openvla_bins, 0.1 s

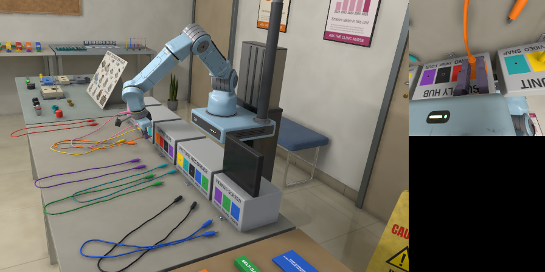R -251 -5 1487, 16 87 47, -47 -35 81, 11. Base. Camera 630, 7 -93 -37

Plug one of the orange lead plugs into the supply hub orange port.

130 130 130 128 127 128 0 128 128 128
